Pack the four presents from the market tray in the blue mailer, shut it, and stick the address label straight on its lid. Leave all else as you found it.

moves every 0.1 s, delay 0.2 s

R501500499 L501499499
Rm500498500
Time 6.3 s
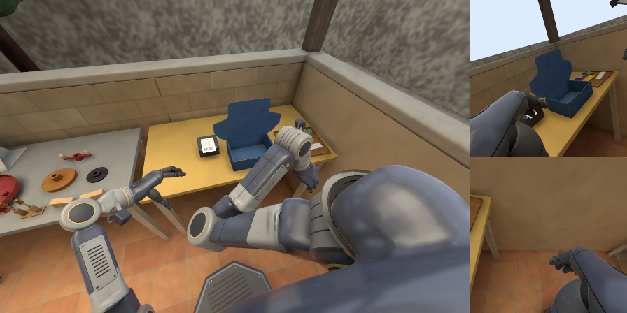C549 R556623332484594530594524475096t515488623i521606624m504606625r487607622l472604602e486609281 L450623319551584520471538412096t515512623i521394624m504394625r487393622l472396602e443635231 E473549

Ri498500500m500481499r500489501l500498501
R500499499i496500500m500456485r500458494l502476507 L500500499
Ri495500500m502445462r502437467l506446496
Rm502460457r503450448l507440468
Ri498500500m502483470l505463455
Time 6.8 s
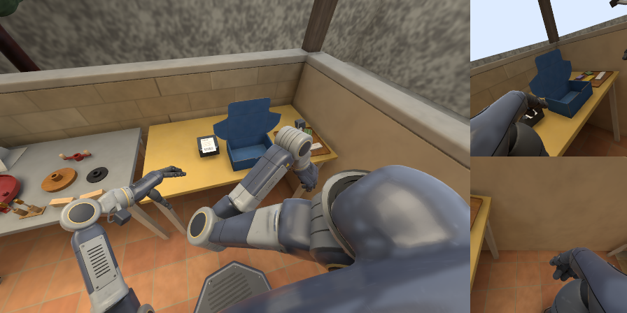C549 R556623332484594530594524475080t515488623i517606624m504560608r488561613l474575609e486609281 L450623319551584520471538412096t515512623i521394624m504394625r487393622l472396602e443635231 E473549

Rl501490465
Rm500499494l500500486
Rt500501500i500499500m500500495r500501495l500501494 Lt500499500i500501500m500501500r500501500l500501500
R500500500500499500500t500509501i500491501 L500499499t500491501i500509501m500509500r500509500l500507504
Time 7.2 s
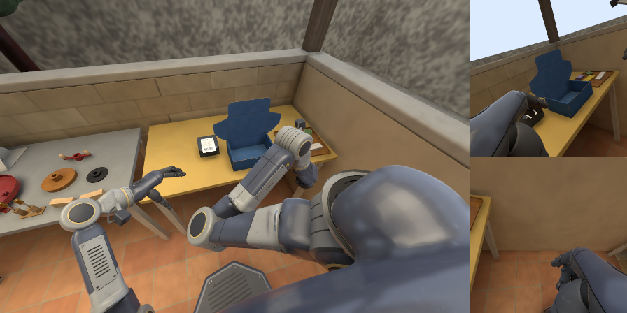C549 R556623332484594530594524475072t515488623i515605624m506543578r490539571l478538563e486609281 L450623319551584520471538412096t515512623i521394624m504394625r487393622l472396602e443635231 E473549

R498499501501497499500t500514501i500488501 L499499499t500488501i500513501m500512500r500512500l500508504
R495498503502494499500t500515501i500485501 L497498499501499500500t500485501i500514501m500512500r500512500
R493497505503491498500t500513500i500486500 L496497498501498500500t500487500i500512500m500512500r500512500l501507503
R490496507504487497500t500502500i500497500 L494496498501497500500t500488500i500511500m500512500r500512500l501508503
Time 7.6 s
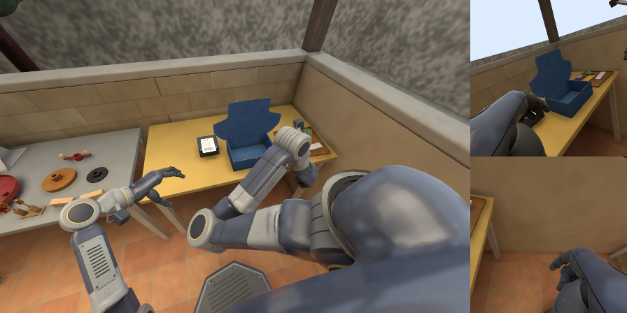C549 R555623333484594530595523480052t515501624i515592625m506543574r490540566l479539560e486609280 L449623319551584520472538412078t515500624i521408626m504406625r487405622l472404606e443635231 E473549

R488496508505484497500t500514500i500487500m500500499r500500498l500500499 L491495498501497500500t500487500i500510500m500512500r500512500l500515502
R487495509505484497500t500505500i500496500m500501500r500500499l501500500 L489493498501496500500t500488500i500511500m500512500r500512500l500514501
R487495510505484496500r500500501 L487492498501496499500t500490500i500512500m500512500r500512500l500511500
R487495510505483496500t500499500m500500501r500500501 L485492497502495499500t500491500i500511500m500512500r500512500l500511500
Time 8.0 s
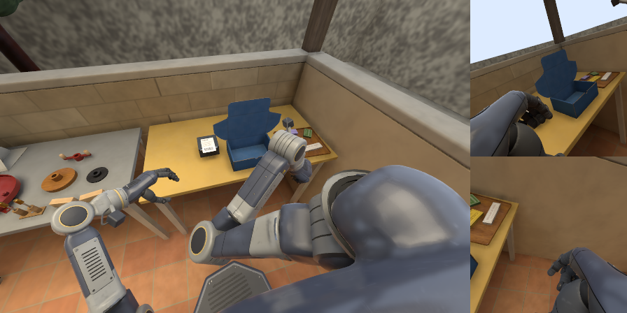C549 R550621337481593533598519504033t515513625i515579625m506543574r490540565l479539559e488613273 L445621319550584524476540411047t515484625i521422626m504421625r488420622l473419609e443635231 E473549

R487495509504483497500 L483491497502494500500t500496500i500506500m500505500r500505500l500505500
R487495509504483497500 L483490497502494500500t500497500i500503500m500504500r500504500l500504500
R487496509505483497500 L482490497502493500500t500500499i500502500m500501500l500502500
R487496510506484497500 L481490497502493499500t500494499i500504499m500503500
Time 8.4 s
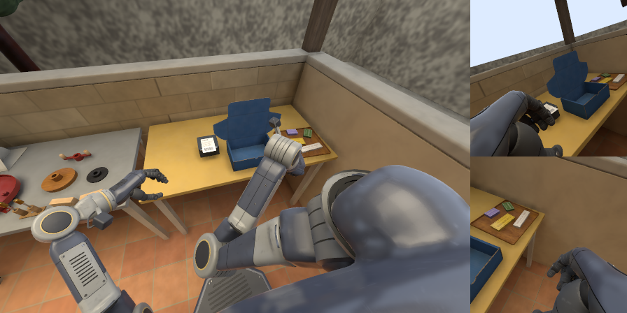C549 R543619342478592533595512530035t515512625i515581625m506544575r490540566l479539560e491616268 L438617318548582530484542411030t515476625i521432626m504431625r488431622l472428609e442635232 E473549

R487495510505484497500 L481489497502494499500t499500500i500500499m500501500
R487495509505483496500 L481489497502494500500t500495499i500502499m500502499
R487495510505483496500 L482490497502493500500t500501501i500498501m500499500
R487495510505484497500 L481490496502493500500m500499500
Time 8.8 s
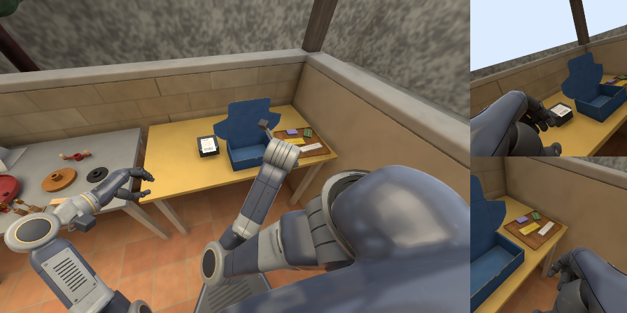C549 R537617347474591534584504554035t515512625i515581625m506544575r490540566l479539560e496620264 L429612317545581538494545411025t515473624i521434625m504433625r488432622l472430609e440635233 E473549

R487495510505484497500 L481489497502493500500
R487495509505483497500 L482489497503494499500
R487495510505483497500 L481490497503494499500
R487495510505483497500 L481490497502493500500
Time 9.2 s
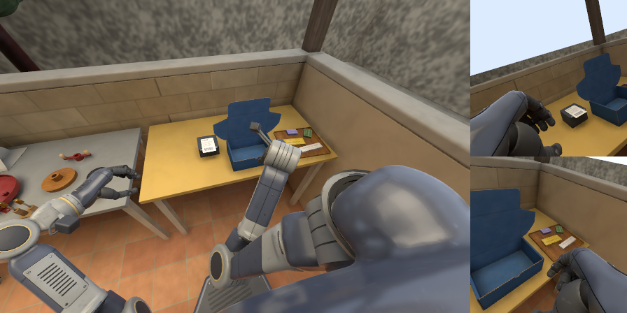C549 R530615351471590533567495574035t515512625i515581625m506544575r490540566l479539560e500623265 L420608316542579545503548412027t515474625i521433626m504432625r488432622l472430609e438634235 E473549

R488495510505484497500 L482489497502493500500
R488495510505484497500e504502508 L482489497502493499500
R487495510505483496500e503502510 L481490497502493499500
R487495510505483496500 L481490497502494500500
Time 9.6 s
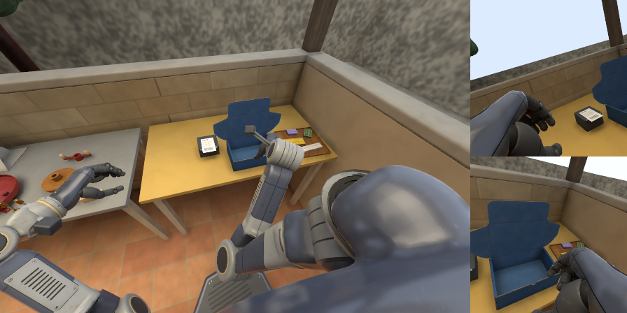C549 R524613356467589531546486588035t515512625i515581625m506544575r490540566l479539560e503625268 L411603316537577552513551415027t515474625i521433626m504432625r488432622l472430609e436633237 E473549

R487495510505483497500 L482490497502494500500
R487495510505484497500 L482490497502493500500
R487495510505484497500 L482489497502493500500
R487495510505483497500 L482489497502494499500
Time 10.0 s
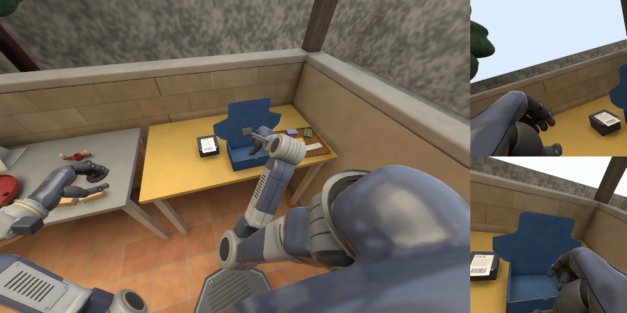C549 R518611361465589529520477595035t515512625i515581625m506544575r490540566l479539560e504626274 L402599315532575558522553418027t515474625i521433626m504432625r488432622l472430609e433632239 E473549

R487495510505483497500 L482490497502494499500
R487495510505484497500 L484491497502494500500
R487495510505484497500 L486492497502494500500
R487496510504483497500 L488492498502495500500
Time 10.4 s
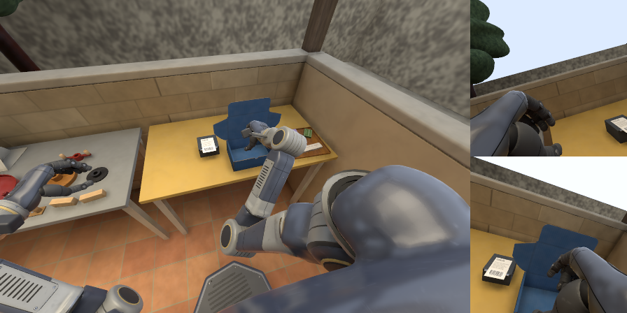C549 R512609366462589526494470595035t515512625i515581625m506544575r490540566l479539560e505624282 L393595314527573563530555422027t515474625i521433626m504432625r488432622l472430609e430631241 E473549

R487495510505483497500 L490493498502496500500
R488495509505485497500e497492517 L492495498501497500500
R490495507504487498500 L493496498501498500500
R492496505503490498500 L495497499501498500500
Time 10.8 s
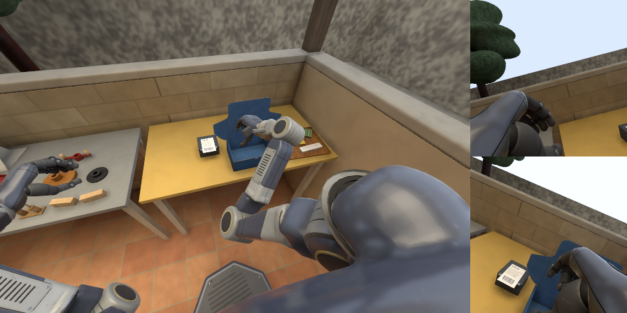C549 R505607371461589522468465588035t515512625i515581625m506544575r490540566l479539560e504621290 L388592314523571566535557426027t515474625i521433626m504432625r488432622l472430609e429630242 E473549

R495498503502494499500 L498497499
R498499502501497500500 L500498499500499500500
hold
L501499499
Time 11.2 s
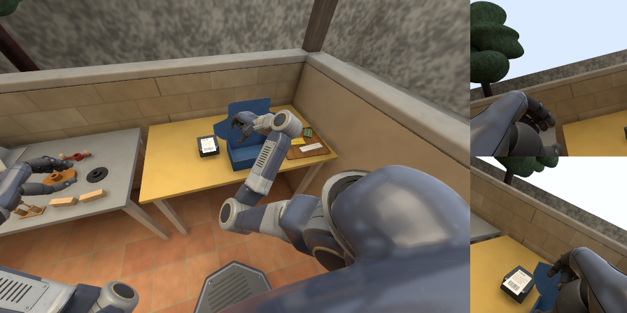C549 R503606373461590521458463583035t515512625i515581625m506544575r490540566l479539560e504620294 L386591314522571567537557427027t515474625i521433626m504432625r488432622l472430609e428630242 E473549

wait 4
R502499498 L502499498
hold
hold
hold
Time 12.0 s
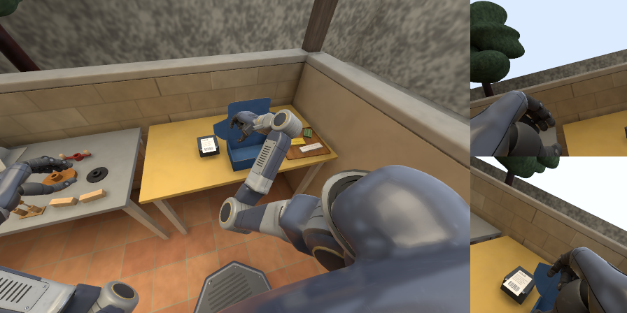C549 R503606372461590521458463583035t515512625i515581625m506544575r490540566l479539560e504620294 L387591314522571567537557427027t515474625i521433626m504432625r488432622l472430609e428630242 E473549

hold
Re512507501
Re523514500
Re526514500
Re526512500
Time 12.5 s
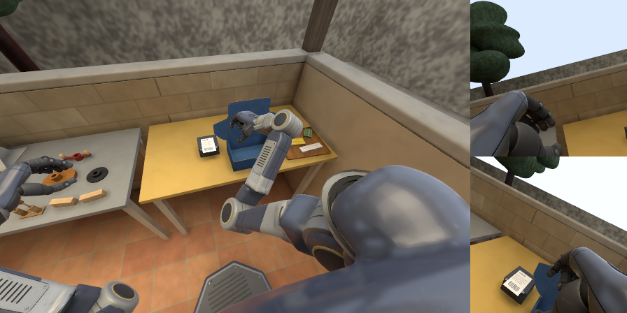C549 R503606372461590521458463583035t515512625i515581625m506544575r490540566l479539560e509623294 L387591314522571567537557427027t515474625i521433626m504432625r488432622l472430609e428630242 E473549

Re525510500
Re524509500
Re523507501
Re521506501
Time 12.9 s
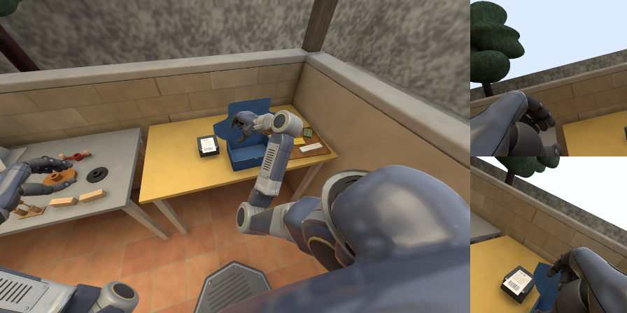C549 R503606372461590521458463583035t515512625i515581625m506544575r490540566l479539560e520628294 L387591314522571567537557427027t515474625i521433626m504432625r488432622l472430609e428630242 E473549

hold
hold
hold
hold
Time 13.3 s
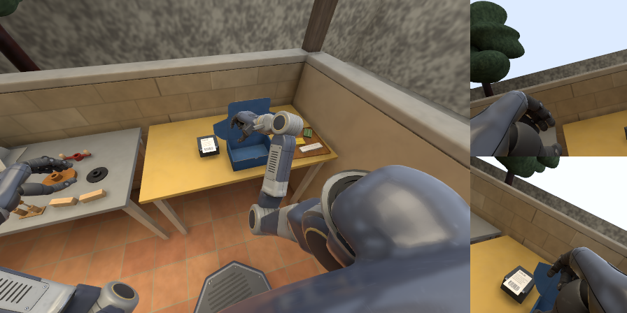C549 R503606372461590521458463583035t515512625i515581625m506544575r490540566l479539560e525629294 L387591314522571567537557427027t515474625i521433626m504432625r488432622l472430609e428630242 E473549

B501495498
B502485495
B503475492
B504466488
B505457485
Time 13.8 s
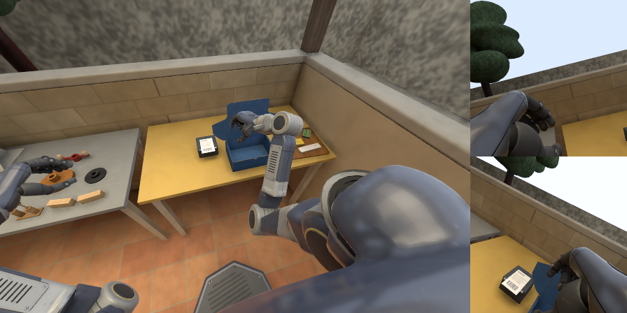C549 R503606373461590521458463583035t515512625i515581625m506544575r490540566l479539560e529629296 L387591314522571567537557427027t515474625i521433626m504432625r488432622l472430609e432630245 E473549

B506450483
B506444481
B506440479
B507437478
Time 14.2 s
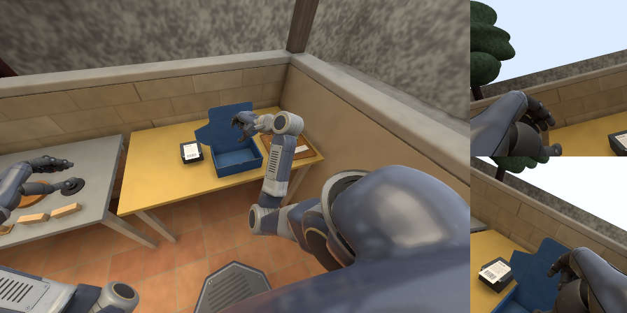C549 R503606373461590521458463583035t515512625i515581625m506544575r490540566l479539560e529629296 L387591314522571567537557427027t515474625i521433626m504432625r488432622l472430609e432630245 E473549

B507435477
B507435478
B506438479
B506441480
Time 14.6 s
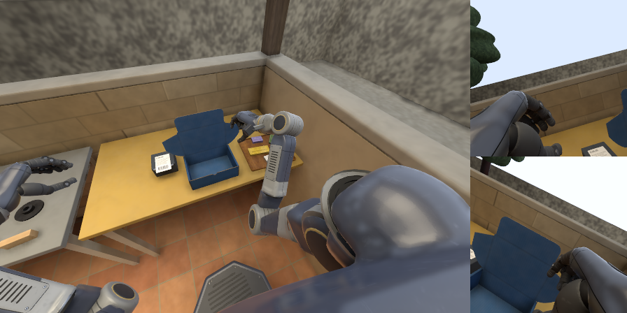C549 R503606372461590521458463583035t515512625i515581625m506544575r490540566l479539560e529629296 L387591314522571567537557427027t515474625i521433626m504432625r488432622l472430609e431630245 E473549

L499499497 B506446481
B506453483
B505461486
B504469490
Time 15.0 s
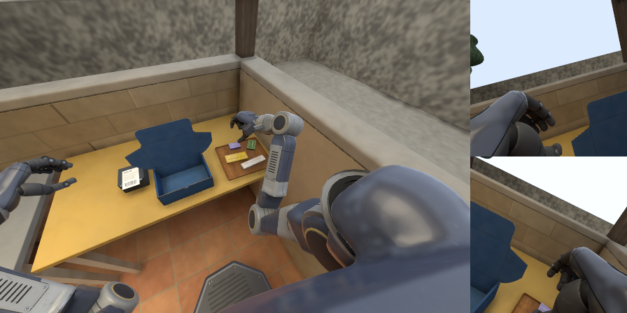C549 R503606372460589520458463583035t515512625i515581625m506544575r490540566l479539560e527629295 L386591313522571567537557427027t515474625i521433626m504432625r488432622l472430609e429630244 E473549

B502479493
B501489496
hold
hold
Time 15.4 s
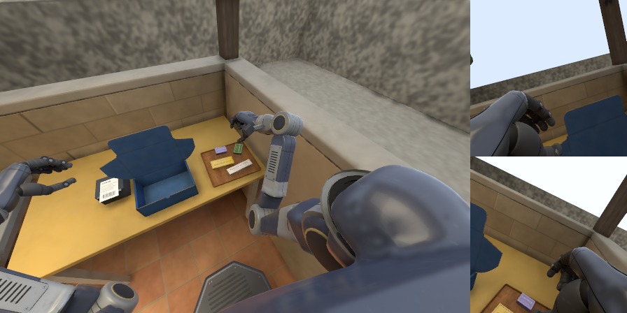C549 R502606372460589520458463583035t515512625i515581625m506544575r490540566l479539560e524629293 L386591313522571567537557427027t515474625i521433626m504432625r488432622l472430609e427630241 E473549

hold
hold
hold
hold
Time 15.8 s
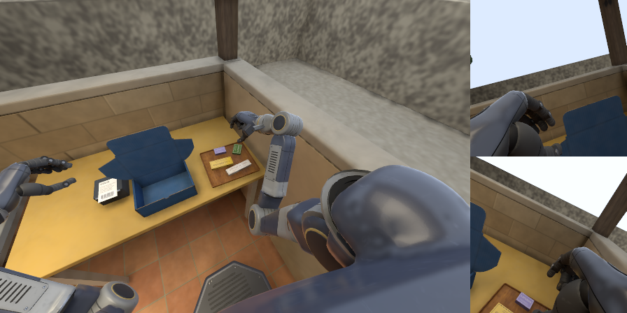C549 R503606372461590521458463583035t515512625i515581625m506544575r490540566l479539560e526629294 L387591314522571567537557427027t515474625i521433626m504432625r488432622l472430609e429630243 E473549

hold
hold
hold
R500501499 L500501499
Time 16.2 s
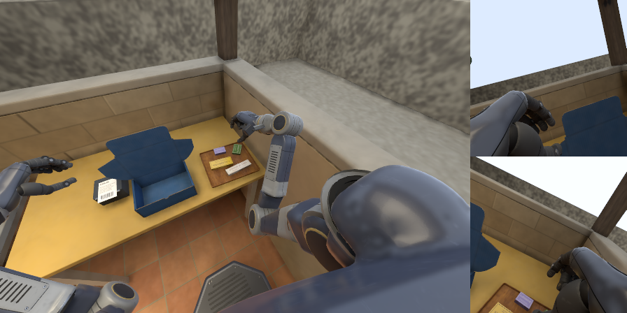C549 R503606372460590521458463583035t515512625i515581625m506544575r490540566l479539560e525629294 L387591314522571567537557427027t515474625i521433626m504432625r488432622l472430609e428630242 E473549

R501506499e500506500 L501505499e500506500
R501512499e499513501 L501511499e499513501
R501517499e499518502 L501517499e499518501
R500521500e501521499 L501522500e501521499
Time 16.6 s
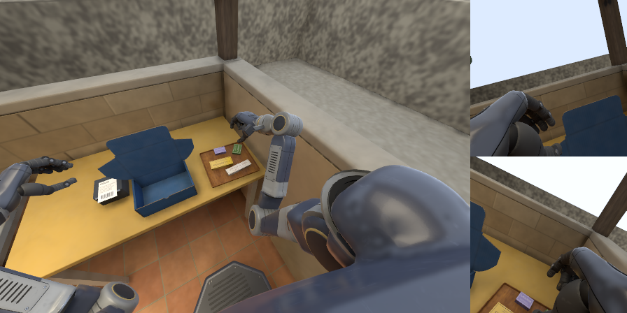C549 R503606372461590521458463583035t515512625i515581625m506544575r490540566l479539560e525630294 L387591314522571567537557427027t515474625i521433626m504432625r488432622l472430609e428631242 E473549

R501525499e502522496 L501525499e503522497
R501523499e501521498 L501523499e502521499
R501521499e500520499 L501521499e501520500
R501518499e499519501 L500519499e499519501
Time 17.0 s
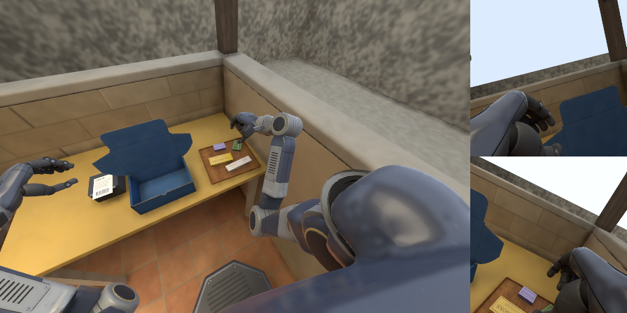C549 R503608372461590521458463583035t515512625i515581625m506544575r490540566l479539560e526631292 L387592314522571567537557427027t515474625i521433626m504432625r488432622l472430609e429632241 E473549

R500518499e499519501 L500518499e499519501
R500519499e500519501 L501518499e499519501
R501519499e500520501 L501519499e500520501
R501519499e500520501 L501520499e500520500
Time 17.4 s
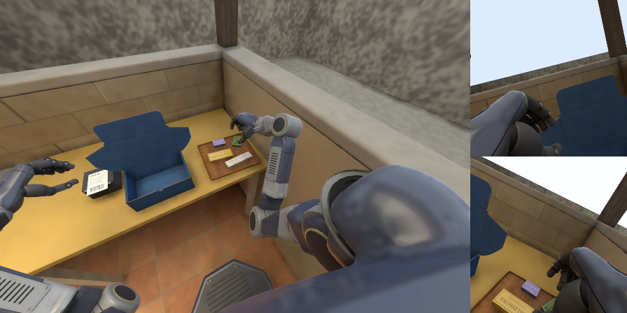C549 R503608372461590521458463583035t515512625i515581625m506544575r490540566l479539560e526631292 L386592314522571567537557427027t515474625i521433626m504432625r488432622l472430609e429631241 E473549

R501520499e500520500 L501520499e500520500
R501519499e499520501 L500519499e499519501
R500519499e499519501 L500518499e499520501
R500518499e499519502 L501517499e499519501
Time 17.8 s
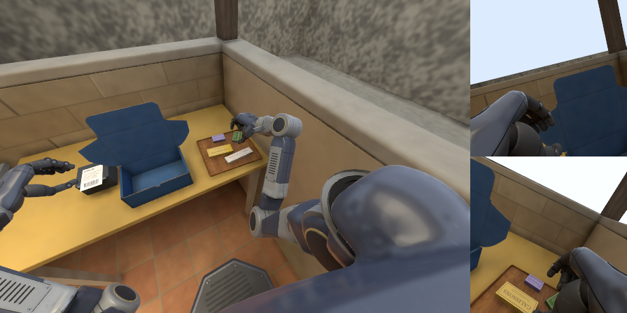C549 R503608372461590521458463583035t515512625i515581625m506544575r490540566l479539560e526631293 L387593314522571567537557427027t515474625i521433626m504432625r488432622l472430609e429631241 E473549

R501514499e498518505 L501514499e497518503
R501507500e498512506 L501508499e496512503
hold
hold
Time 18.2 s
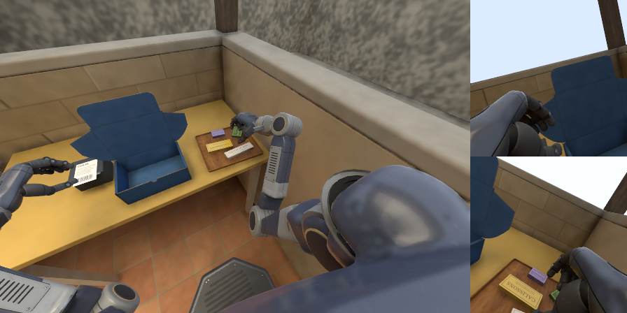C549 R503606372461590521458463583035t515512625i515581625m506544575r490540566l479539560e525630294 L387591314522571567537557427027t515474625i521433626m504432625r488432622l472430609e428630242 E473549

hold
hold
hold
E506500
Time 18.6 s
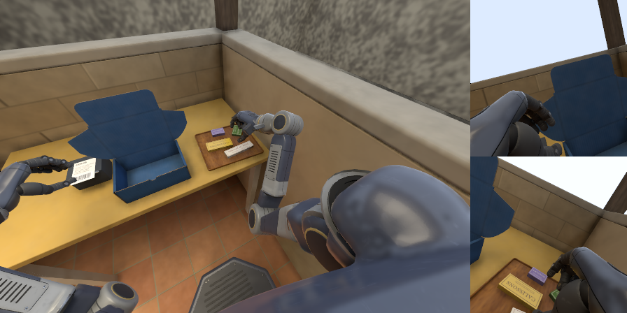C549 R503606373460590521458463583035t515512625i515581625m506544575r490540566l479539560e525629294 L387591314522571567537557427027t515474625i521433626m504432625r488432622l472430609e428630242 E473549

E526501
E555503
E580504
E586504
R500500499 E569503
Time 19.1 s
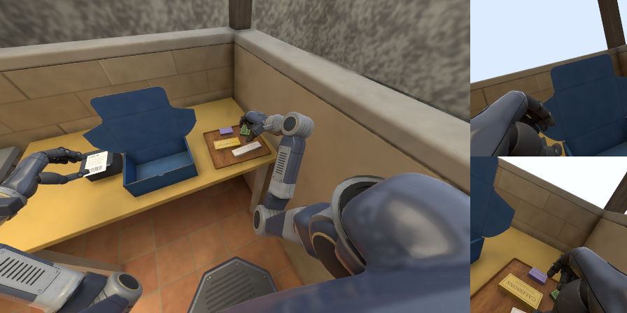C550 R523606371464590526471463588035t515512625i515581625m506544575r490540566l479539560e534629290 L399590329531571563526557422027t515474625i521433626m504432625r488432622l472430609e430630253 E481550

hold
hold
hold
hold
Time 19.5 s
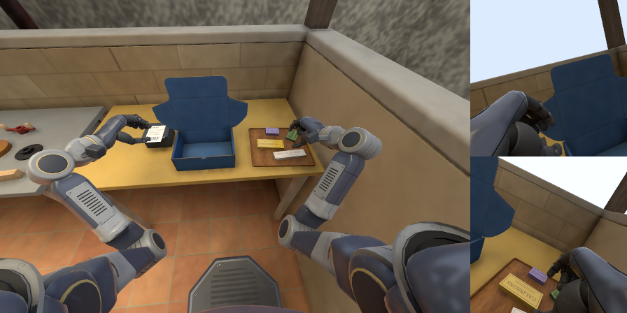C550 R560606360472590535496463593035t515512625i515581625m506544575r490540566l479539560e549629279 L430590353548571552504557418027t515474625i521433626m504432625r488432622l472430609e438629271 E497550

hold
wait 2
R502502500499500500500 L497499500500500501500
R503505502497499500500 L494499500500500502500
R506510505494498500500 L490499501500500503500
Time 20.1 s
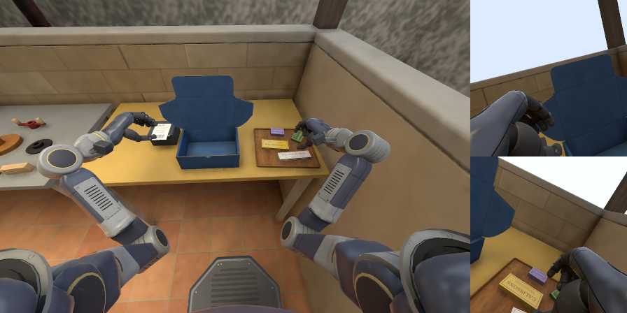C550 R562606359473590535497463593035t515512625i515581625m506544575r490540566l479539560e549629278 L431590354548571551503557418027t515474625i521433626m504432625r488432622l472430609e439629273 E498550

R509516508491498500500 L485499503500499504500
R512522512488498499500 L479498504500499506500
R514526515486497499500 L475498505500499508500
R516529515486497499500 L473498506500499508500
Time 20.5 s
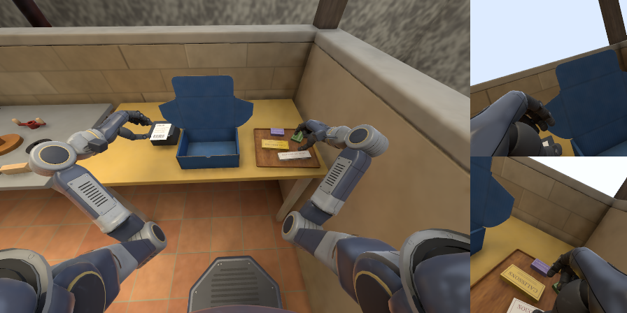C550 R566613363472594521494476597035t515512625i515581625m506544575r490540566l479539560e551626284 L424590356543574552499557418027t515474625i521433626m504432625r488432622l472430609e435627276 E498550

R515529514487498499500 L474498505501499508500
R512525511490498499500 L478497504501499507500
R509520507493499499500 L483498503500499505500
R505514504496500500500 L488498501500500504500
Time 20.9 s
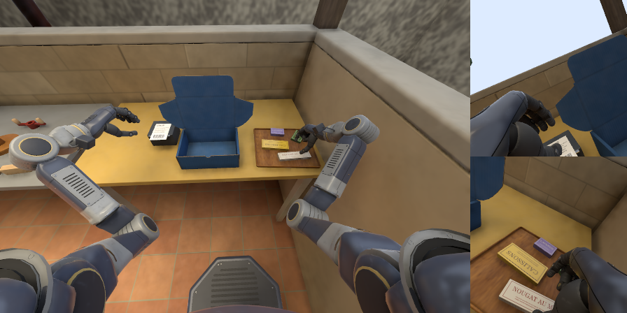C550 R572626368472596501489496599035t515512625i515581625m506544575r490540566l479539560e556621290 L412589359533578553494558418027t515474625i521433626m504432625r488432622l472430609e430623280 E498550

R502508501499500500500 L493499500
L497499499
R500500499
hold
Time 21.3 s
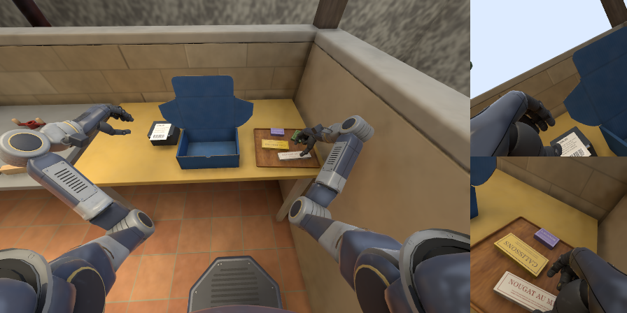C550 R573631369472596497489500599035t515512625i515581625m506544575r490540566l479539560e556621291 L409589360530579553492557418027t515474625i521433626m504432625r488432622l472430609e428622281 E498550

hold
R496509499500501500500t500504500i500497500
R492518498t501517498i501484498m500500498r500501498l500500498
R494519498500501500500t500505500i500496500m500500499r500501500l499500500
R499516499t501517497i501484497m500500498r500500498l500500499
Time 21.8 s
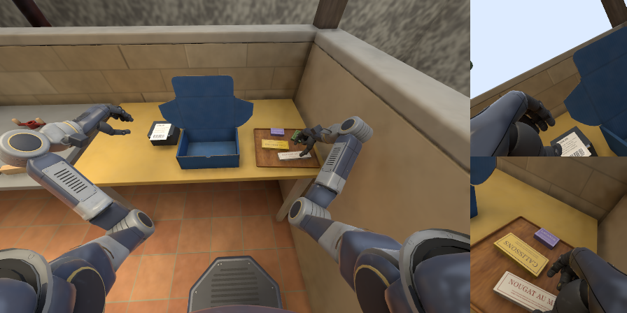C550 R572634369473596497490500599032t515515625i516579625m506544575r490540566l479539560e555623288 L408589359530579553492557418027t515474625i521433626m504432625r488432622l472430609e428622281 E498550

R500513499t499493501i499506501m500500501r500500501l500500501
R500509499
R500509498t499488501i499511501
R500510498t498488501i499504500
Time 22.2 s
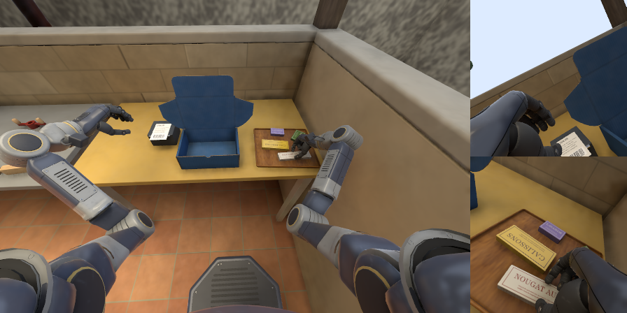C550 R571639369473596498491499600016t516526623i516571625m506543573r490540565l479539559e555624286 L409589360530579553492557418027t515474625i521433626m504432625r488432622l472430609e428622282 E498550

Rt498491500i500501500 L501500500500500501500
Rt498498500
Rt499501500
Rt499502500
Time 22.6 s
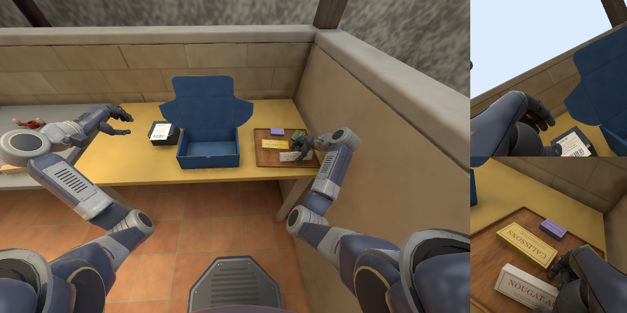C550 R571641369473596497491500600034t515512624i515578625m506544573r490541566l479539560e555625285 L409589360530580553491557418027t515474625i521433626m504432625r488432622l472430609e428622281 E498550

Rt500503500
Rt500501500i500495500
hold
Ri500495500
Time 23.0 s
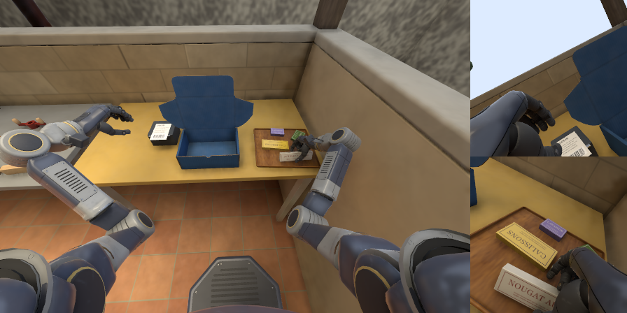C550 R571641369473596498491500600033t515513624i515578625m506544573r490541566l479539560e555625285 L409589360530580553491557418027t515474625i521433626m504432625r488432622l472430609e428622282 E498550

Ri500495500
hold
Ri500495500
Ri500495500
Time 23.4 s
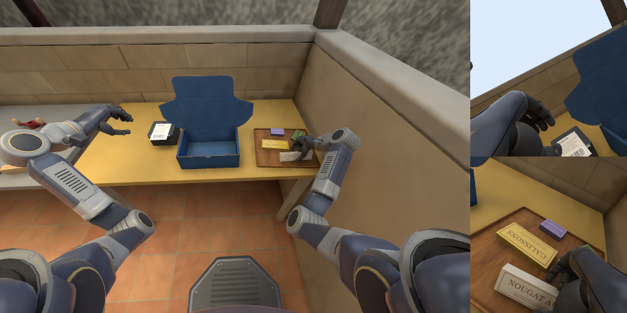C550 R571641369473596498491500600030t515513624i515571625m506544573r490541566l479539560e555625285 L409589360530580553491557418027t515474625i521433626m504432625r488432622l472430609e428622282 E498550

Ri500495500
Ri500495500
Ri500495500
Ri500495500
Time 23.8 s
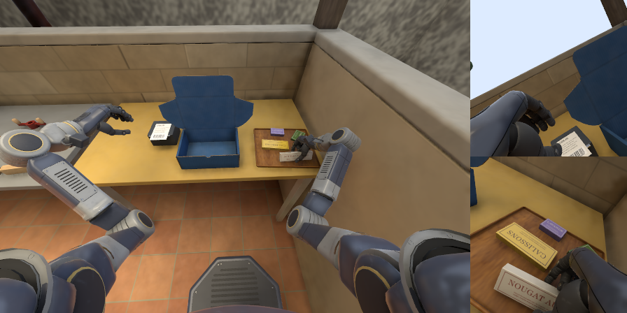C550 R571641369473596498491500600027t515513624i516565625m506544573r490541566l479539560e555625285 L409589360530580553491557418027t515474625i521433626m504432625r488432622l472430609e428622282 E498550

Ri500495500
Ri500495500
Ri501495500
Ri501494500
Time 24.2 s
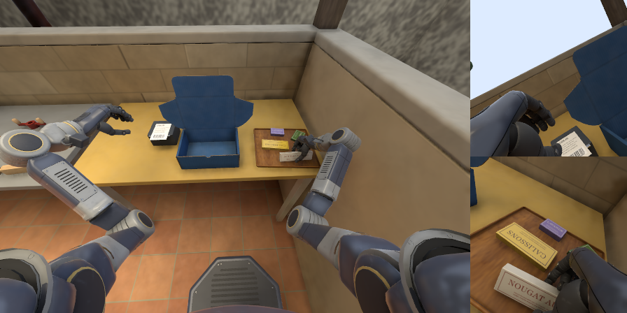C550 R571641369473596498491500600024t515513624i516559626m506544573r490541566l479539560e555625285 L409589360530580553491557418027t515474625i521433626m504432625r488432622l472430609e428622282 E498550

Ri501494500
Rt500505500i500497499
Rt501510499i501495497m500500499r500500499l500500499
Rt501511499i501495497m500500498r500500497l500500498
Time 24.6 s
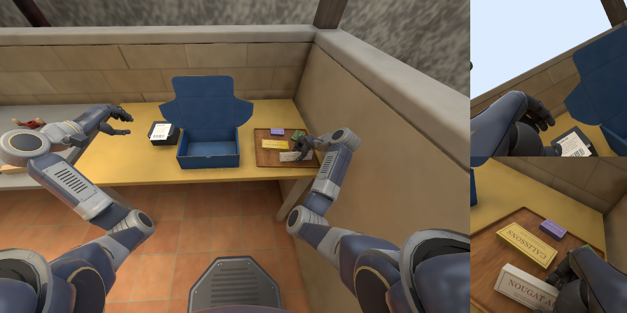C550 R571641369473596498491500600021t515513624i517553626m506544573r490541566l479539560e555625285 L409589360530580553491557418027t515474625i521433626m504432625r488432622l472430609e428622282 E498550

Rt501513499i501494498m500500497l501500497
Rm500500497r500500497
Rt500510499i500495499r500500497l500501498
Rt500511499i501492497m500500498l500501498
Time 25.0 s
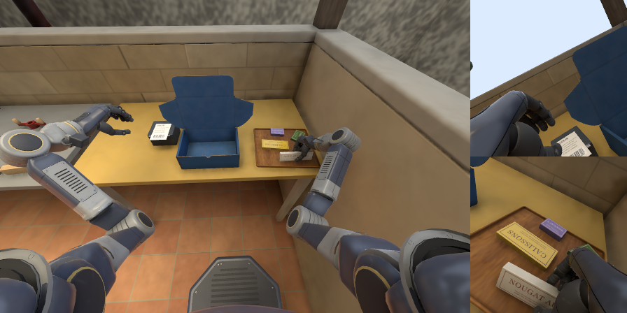C550 R571642369473596497491500600013t515519624i517548624m506544570r490541563l479539557e554625285 L409589360530580553491557418027t515474625i521433626m504432625r488432622l472430609e428622282 E498550

Rt500514498i502489495m500500498r500501498l500501498
Rt500517497i502487494m500500498r499501498l500501498
R500499499t500515497i502489495m500500497r499501497l500501498
R500496499l500501498 L500499499
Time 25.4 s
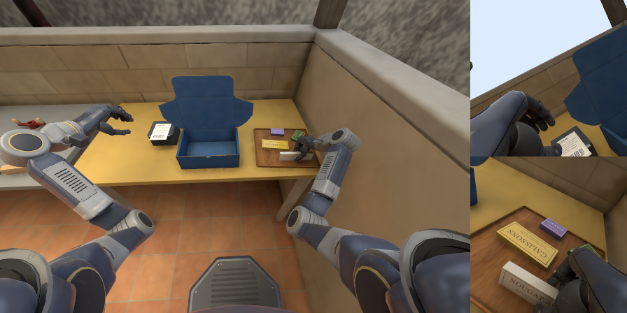C550 R571642369473596497491500600011t515520625i517547624m506544567r490541560l479540555e554625285 L409589360530580553491557418027t515474625i521433626m504432625r488432622l472430609e428622281 E498550

R498491500t502514498m500501498r500501498l500501498
R495485500t504514498r500501498
R489480500t505510499i499493497
R479476501i500492497
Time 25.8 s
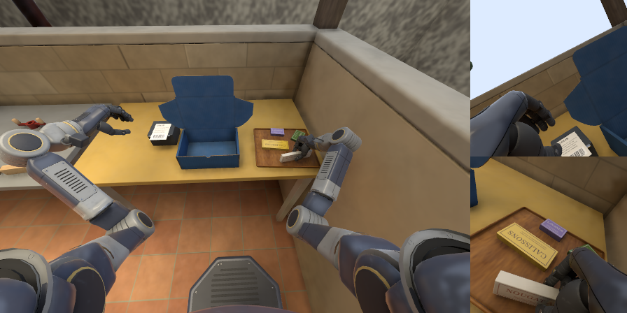C550 R570640369472596497491500600010t512521625i519546624m506545564r490542557l478542552e554624286 L408589360530580553491557418027t515474625i521433626m504432625r488432622l472430609e428622281 E498550

R470475502t505512498i501491496m500499500
R461476503t503514497i502488495
R456478503500499500500t502515497i501487494
R454480503t503517497i502486494m500500499
